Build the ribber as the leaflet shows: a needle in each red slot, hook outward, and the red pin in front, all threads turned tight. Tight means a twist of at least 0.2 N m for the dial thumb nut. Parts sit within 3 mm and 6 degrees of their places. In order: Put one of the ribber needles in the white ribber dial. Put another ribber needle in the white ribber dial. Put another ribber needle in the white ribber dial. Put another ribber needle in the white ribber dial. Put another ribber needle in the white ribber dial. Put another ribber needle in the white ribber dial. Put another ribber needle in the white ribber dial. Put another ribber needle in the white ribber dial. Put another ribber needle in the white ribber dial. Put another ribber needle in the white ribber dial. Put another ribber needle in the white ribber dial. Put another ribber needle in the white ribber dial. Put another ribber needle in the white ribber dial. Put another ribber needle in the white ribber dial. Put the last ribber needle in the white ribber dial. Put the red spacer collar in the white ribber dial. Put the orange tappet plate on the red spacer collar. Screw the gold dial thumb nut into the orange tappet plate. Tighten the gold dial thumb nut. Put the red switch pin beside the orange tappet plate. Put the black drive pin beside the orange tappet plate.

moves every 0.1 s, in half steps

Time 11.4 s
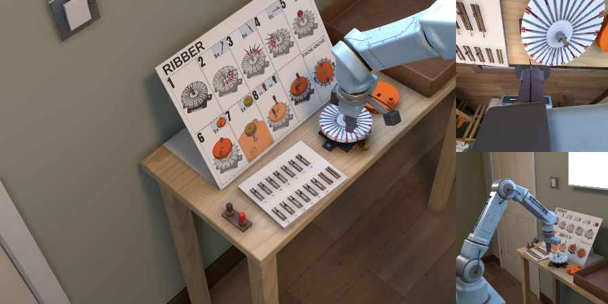C550 R541764483500600500549500587000e583662434

R545524559500474500500
R524532531
R507524511501496498500
hold
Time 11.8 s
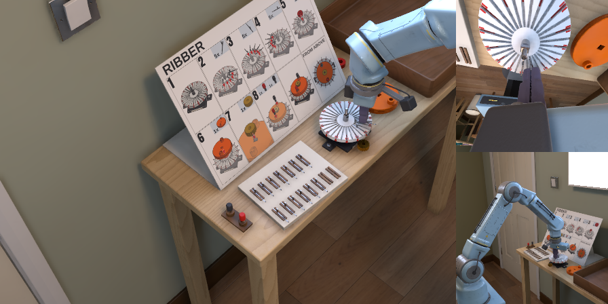C550 R548769491501600500538500592000e584665441

hold
hold
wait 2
R500504500
R498506499500500503500
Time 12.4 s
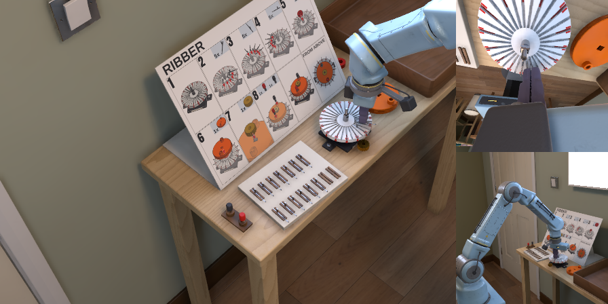C550 R548769491501600500538500593000e584665441

R498508499
R501506498
R501508498
hold
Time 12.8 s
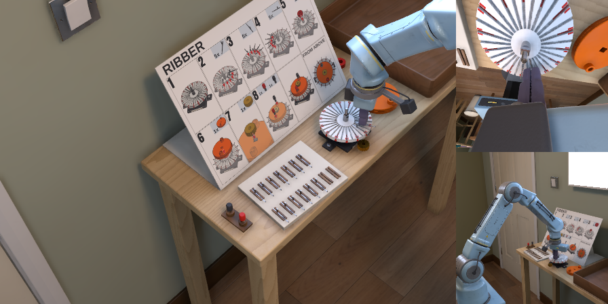C550 R548771491500600500538500593000e584665442

R498504499
hold
hold
R498502499498500499510
R498502499500500500506
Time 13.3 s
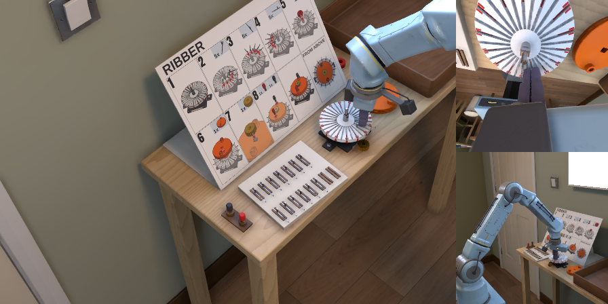C550 R547771491500600500538500593004e584665442

hold
hold
R502498501
R501492498
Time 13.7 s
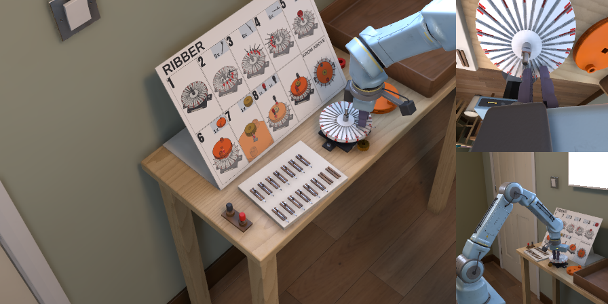C550 R547771491500600500538500593012e584665442

R501482493500502500500
R488472480500508500500
R470464464500516500500
R446474437500524500500
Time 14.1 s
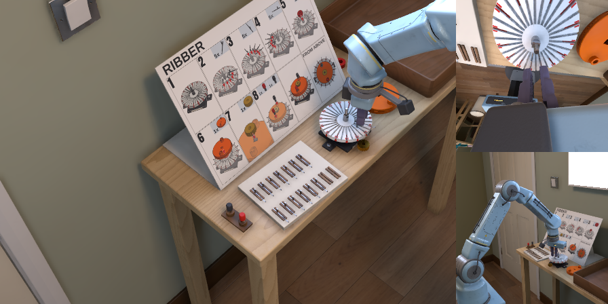C550 R545766487500600500544500590012e584662437

R427490415500532500500
R419500403498536499500
R419504403498538499500
R427522415500536500500
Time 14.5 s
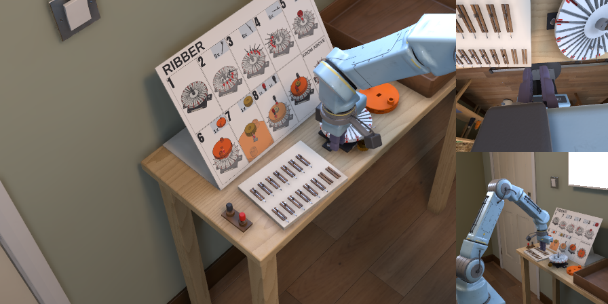C550 R528765467501600500565499576012e576662425

R439540429500532500500
R465548460500522500500
R488546486499510502500
R500528500
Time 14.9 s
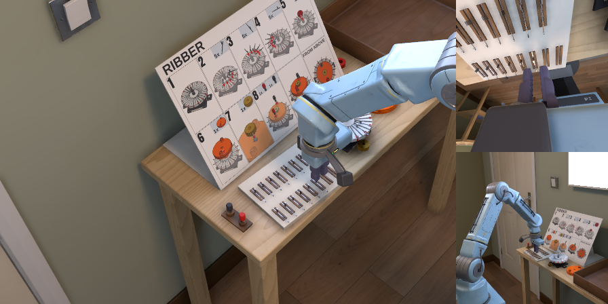C550 R520774458501600500577499564012e568667421

hold
R500500500500500500500
hold
hold
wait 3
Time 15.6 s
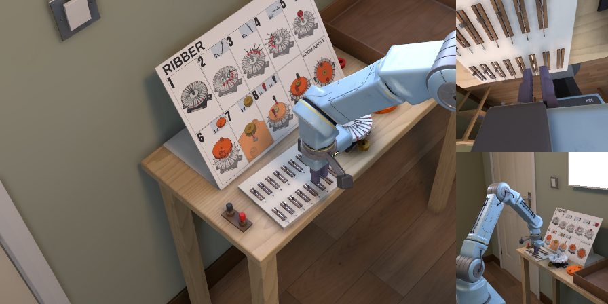C550 R520775458501600500577500564012e567668421

R502508501
R502516501
R502516501
R503510502
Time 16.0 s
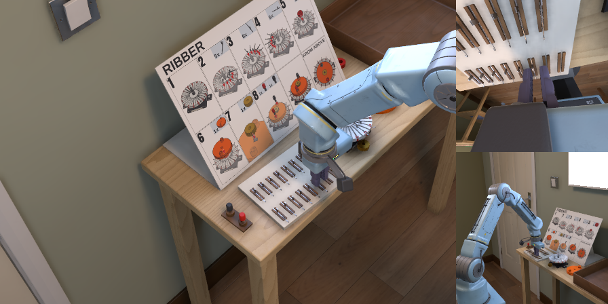C550 R520778458501600500577500564012e566669422

hold
hold
hold
R500500500500500500488
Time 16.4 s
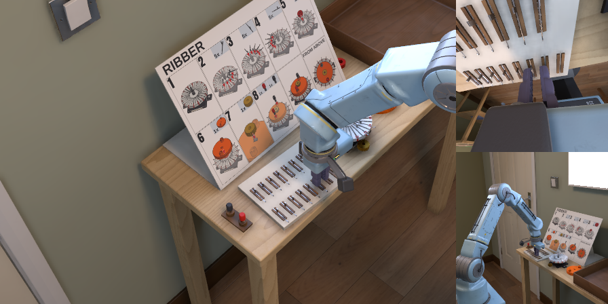C550 R520778458501600500577500564012e566669422

hold
hold
hold
hold
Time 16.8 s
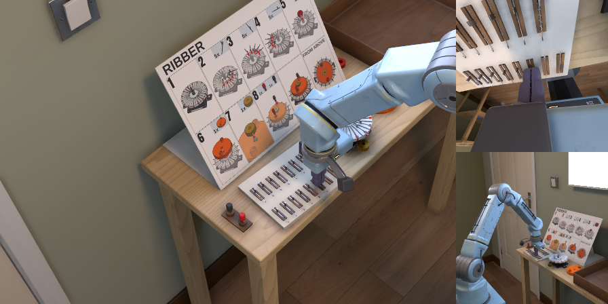C550 R520778458501600500577500564000e566669422

hold
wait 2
R500472500
R502444504500496500500
R519430525500476500500
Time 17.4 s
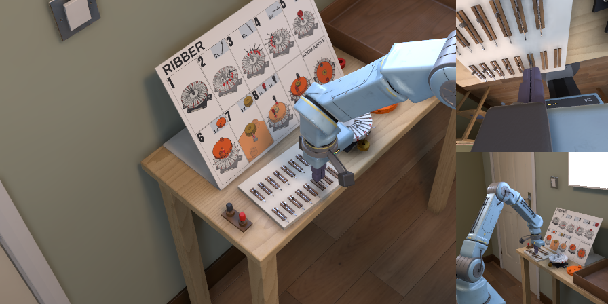C550 R521772458500600500576500565000e569666421

R539438551500454500500
R556462575500442500500
R566486588500438500500e540492549
R571500594500438500500e538500555
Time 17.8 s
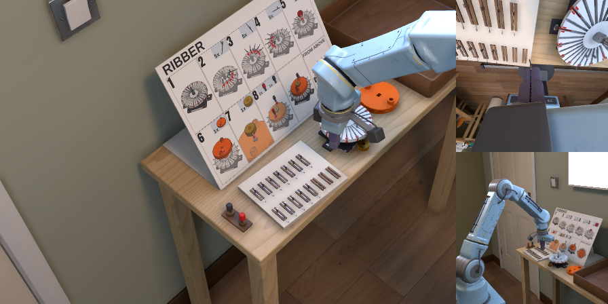C550 R531763473500600500545500589000e579662429

R569500593501440498500
R566506590501442498500
R561514581500448500500
R543524555500466500500
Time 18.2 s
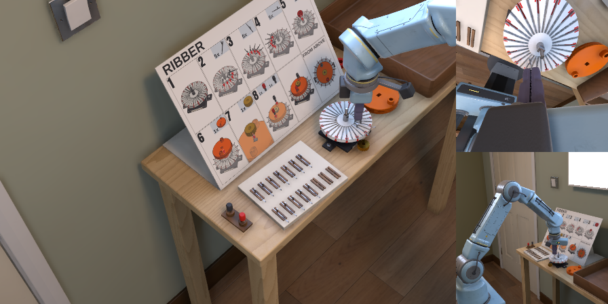C550 R546765492501600499504500600000e587664442

R520530526502484501500
R505520507
R502508501
R500502500500500500500
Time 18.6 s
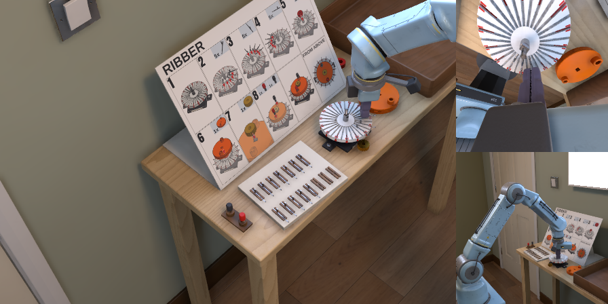C550 R549769495500600500497500600000e588665446

hold
hold
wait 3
R498504499
R498510499498500499500
